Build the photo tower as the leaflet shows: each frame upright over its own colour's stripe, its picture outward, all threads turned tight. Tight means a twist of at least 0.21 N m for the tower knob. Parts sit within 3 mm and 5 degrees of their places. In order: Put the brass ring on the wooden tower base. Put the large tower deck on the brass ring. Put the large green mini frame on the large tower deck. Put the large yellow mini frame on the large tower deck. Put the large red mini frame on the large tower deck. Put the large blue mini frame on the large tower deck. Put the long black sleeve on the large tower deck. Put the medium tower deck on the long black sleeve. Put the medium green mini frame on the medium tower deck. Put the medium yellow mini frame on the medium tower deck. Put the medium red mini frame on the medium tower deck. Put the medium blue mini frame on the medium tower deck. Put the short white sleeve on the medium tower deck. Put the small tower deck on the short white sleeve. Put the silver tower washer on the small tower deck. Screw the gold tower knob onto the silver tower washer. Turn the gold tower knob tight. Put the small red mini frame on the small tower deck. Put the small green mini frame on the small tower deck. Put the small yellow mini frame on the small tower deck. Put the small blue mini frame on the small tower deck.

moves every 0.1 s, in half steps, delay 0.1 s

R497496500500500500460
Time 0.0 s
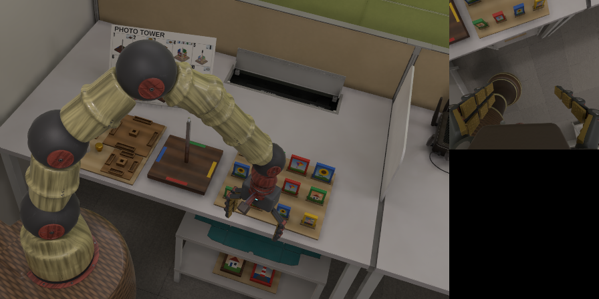C547 R550794448501600500583500445132e479649428

R485498511501496498460
R466502531501490498460
R439508556504484498500
R420512579505478497460
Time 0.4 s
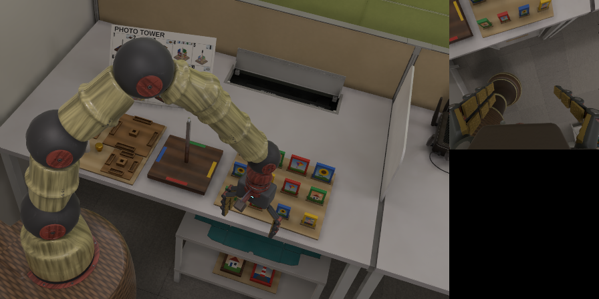C547 R545795454501600501586500450124e476648430

R408514590508474497460
R401516594508472497460
R400516593508470499460
R398516595508470499460
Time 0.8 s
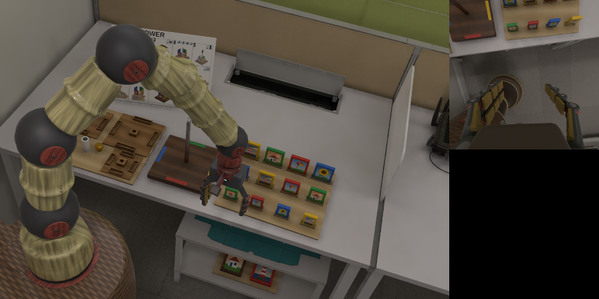C547 R526798473504600506594499467088e468646437

R398514595510470501466
R398514595510470501500
R398516592510470501500
R398516592510472501500
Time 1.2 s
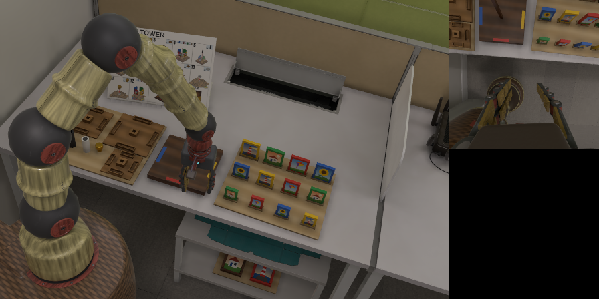C547 R506802492503599511599499487054e460647445

R397516591512472502500
R397514591512470502500
R395516589510470503500
R395520589510470503500
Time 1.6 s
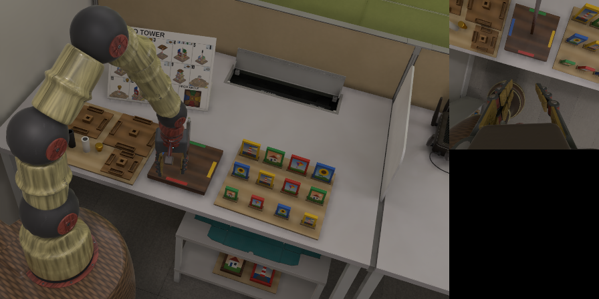C547 R485806511500599517600499507054e453649453

R396522588510470503500
R396524585510470503500
R396522585509470505500
R395522584510470506500
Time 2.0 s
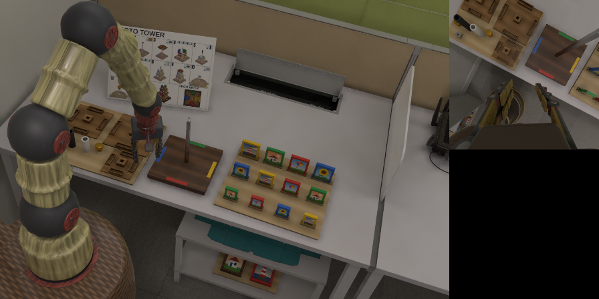C547 R464811529495598521596499527054e447654464

R392522584510472506500
R392522581510472506500
R388522578509470505500
R388522576509470505500
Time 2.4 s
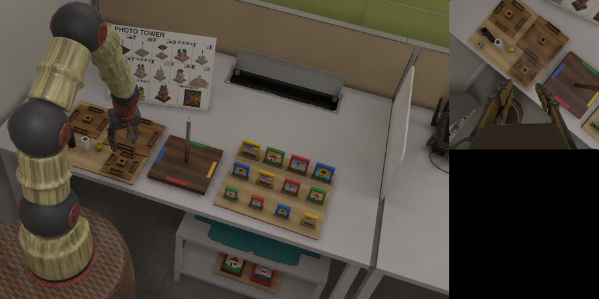C547 R442817545488596524589499546054e438662473

R387522577509470508500
R385522573509470508500e460552553
R383522569509470508500e456550555
R383522566508472506500
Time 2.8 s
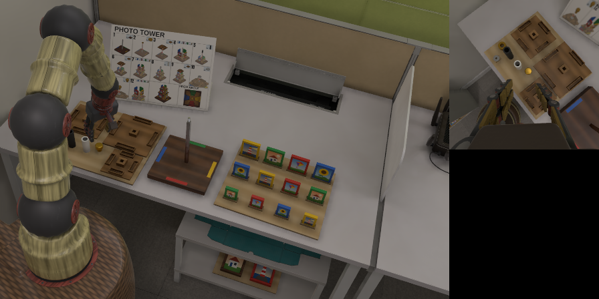C547 R419822561480595525578500563054e429670483

R380522563508472506500
R378520559508470509500
R380524548506472508500
R390526540506474508500
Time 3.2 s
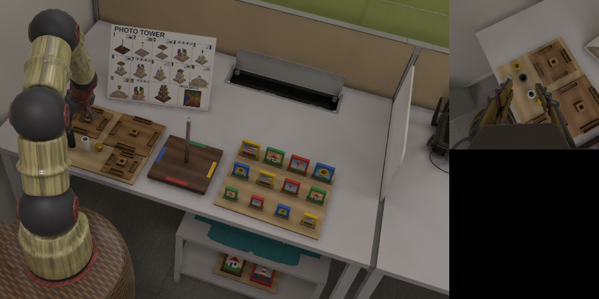C547 R394828573472593523564500577054e419680492

R407532531505480507500
R431540520505484507500
R457542511
R480538504503496503500
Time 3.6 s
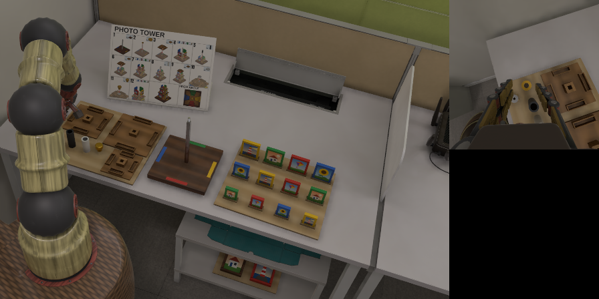C547 R379836578467592522555500584054e413690497

R494526500
hold
hold
hold
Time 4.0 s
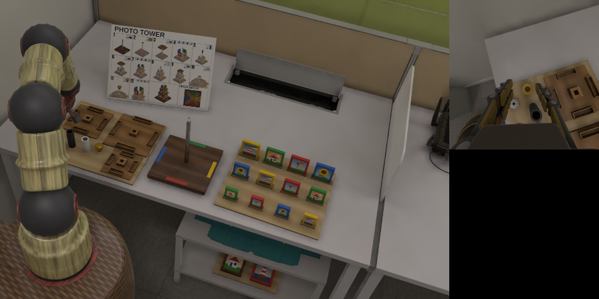C547 R378840578466591522554500584054e412694498

hold
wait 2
R501494496
R502494494
R502494494
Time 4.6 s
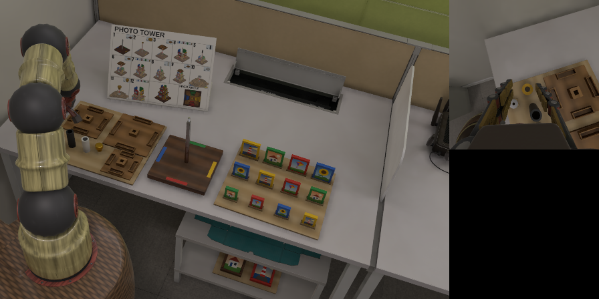C547 R378840578466591522554500584054e412693498

hold
hold
hold
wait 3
R503510508502498501500
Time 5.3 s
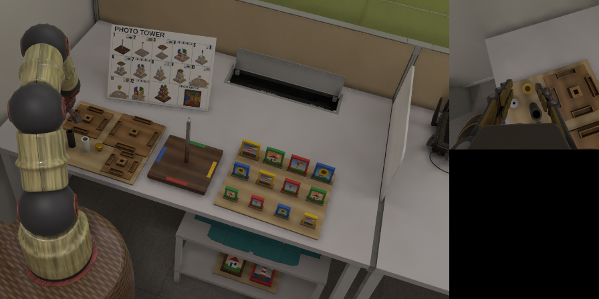C547 R379840578466591522554500584054e412693498

R504526517
R505544512
R503548505
R503546497
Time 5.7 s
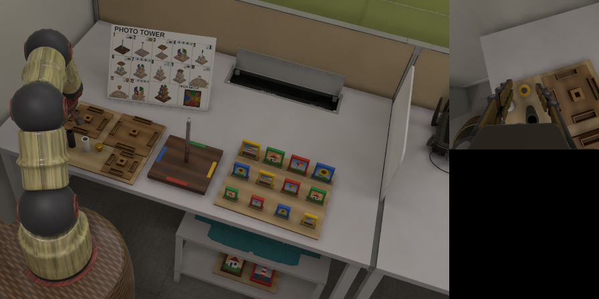C547 R379848581465591522554500584054e413701501

R501536496
R500524497
R500518494
R500508497
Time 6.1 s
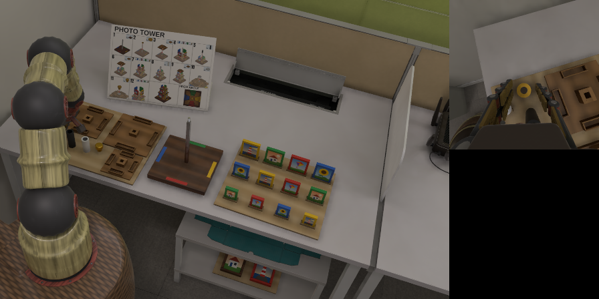C547 R379855581465591522554500584054e412707503

hold
hold
R500496497500500500470
hold
hold
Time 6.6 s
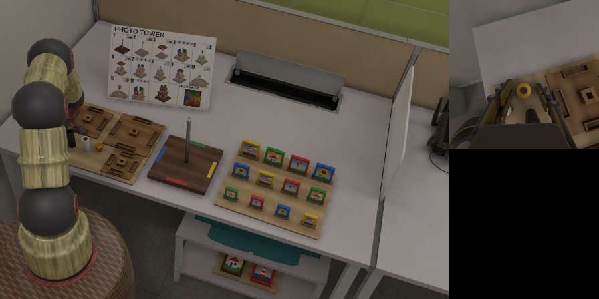C547 R379855581465591522554500584054e412707503

hold
hold
hold
hold
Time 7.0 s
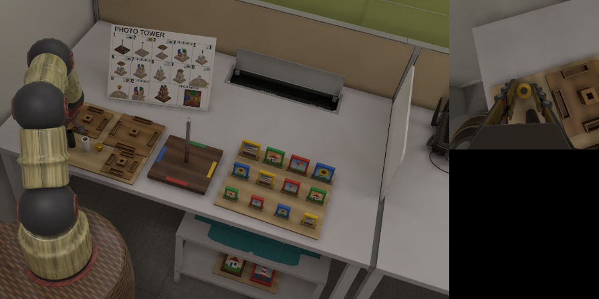C547 R379855581465591522554500584034e412707503

hold
hold
hold
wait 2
R503474497
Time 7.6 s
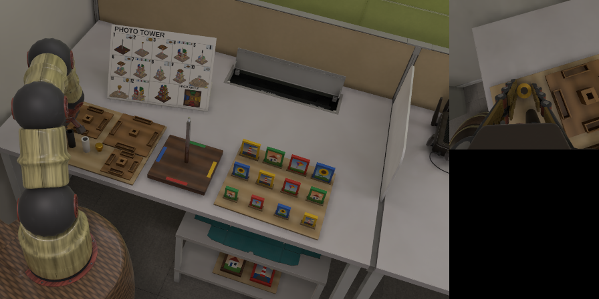C547 R379855581465591522554500584034e412707503

R503448497
R504412498
R512390495
R529378493
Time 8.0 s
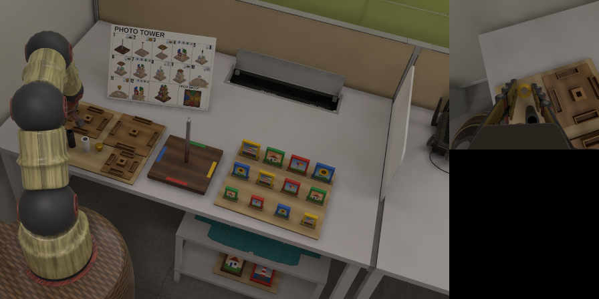C547 R380841580465591523554499584034e413696499

R552382489499496502500
R584404485497494500500
R610428478497492500500
R626444476497492500500
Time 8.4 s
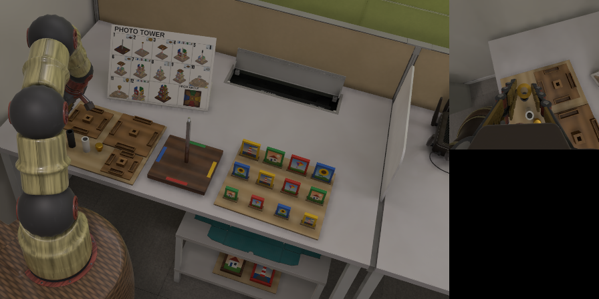C547 R395822578464591521551500586034e423681491

R629446476500492500500
R627446474500492500500
R624446475498492499500
R627448474498490499500
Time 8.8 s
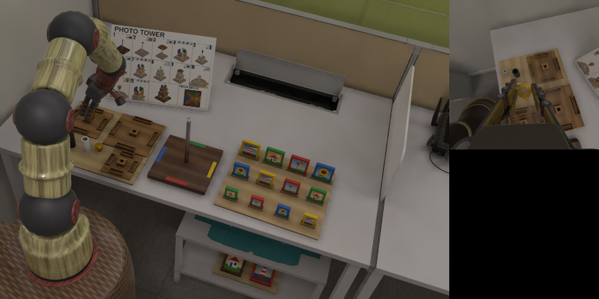C547 R420811573463591519546500589034e436674485

R627448477498490499500
R629448476498492499500
R629448476498492499500
R629448476498492499500
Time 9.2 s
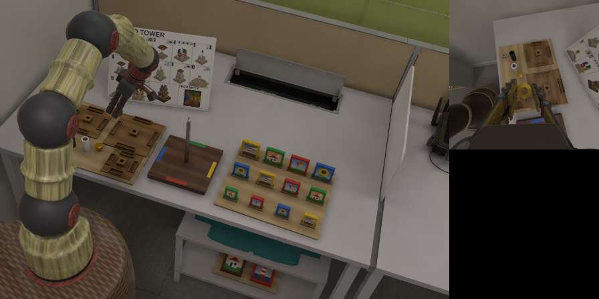C547 R446802568462591517541500591034e447670480

R629448476500492500500
R630456474500492500500
R631460475500490500500
R626468476498492499500
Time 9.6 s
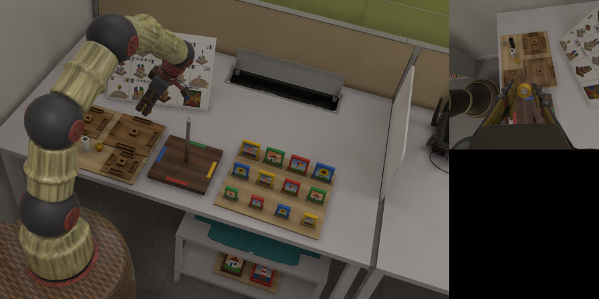C547 R471793564460591515535500594034e459669477

R615470480498492499500
R595476481498494499500
R580478484501494498500
R560484485
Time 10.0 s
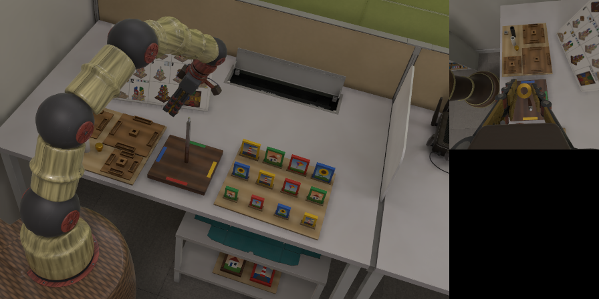C547 R491788560460591512531501595034e468671476

R543486489
R522492493498498499500
R510494495
hold
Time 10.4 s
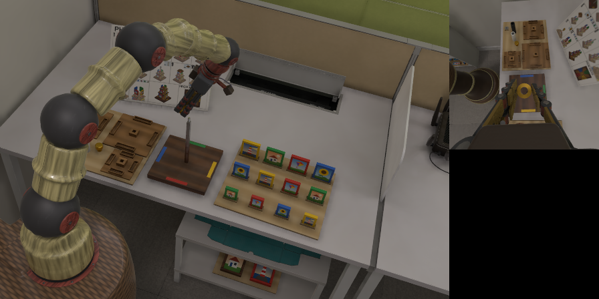C547 R497787559460591512529501596034e471672476

hold
R500496497
hold
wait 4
R510506501
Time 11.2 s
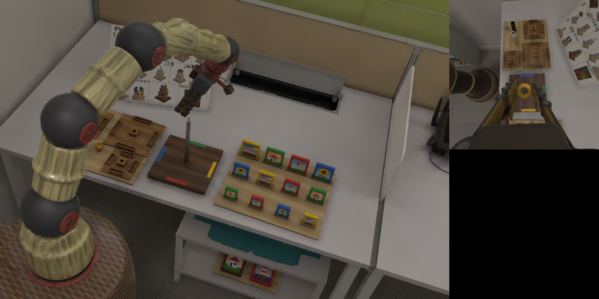C547 R497787559460591512529501596034e471672476

R519518503
R522522505
R519518506
R510516501500500500500
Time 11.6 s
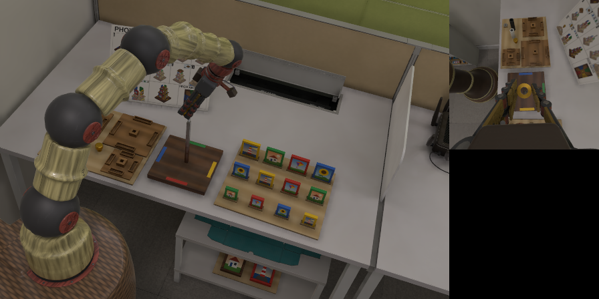C547 R501791561460591511529501596034e474676479

R501518496
R498520496
R500520497
R501520498
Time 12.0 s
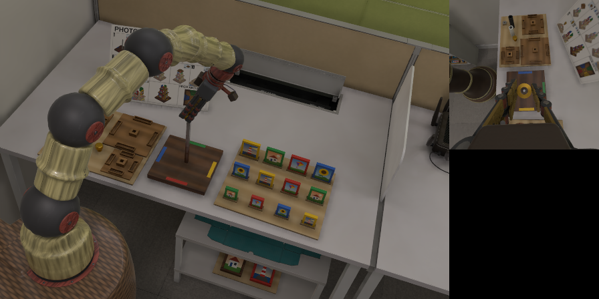C547 R501796561460591511529501596034e475679480

R501522498
R500526497
R498532496
R500550497
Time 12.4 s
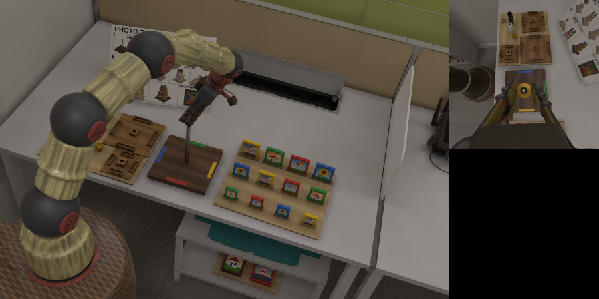C547 R501802561460591511529501596033e476682481

R500568497
R500580497
R500582497
R498580499
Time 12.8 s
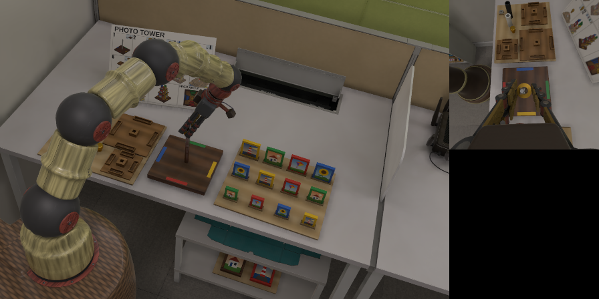C547 R501818561460591511529502596033e479691485

R498580499
R498580499
R498580499
R498578499
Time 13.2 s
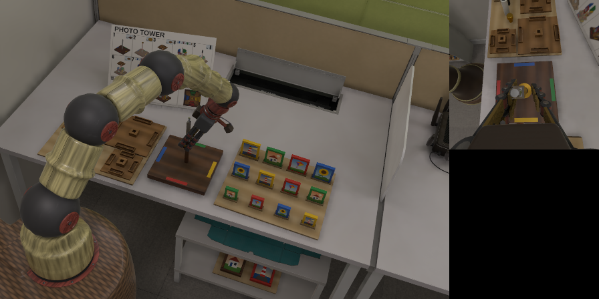C547 R501835561460591511529502596033e482702490

R498572499
R498560499
R498546499
R498530499
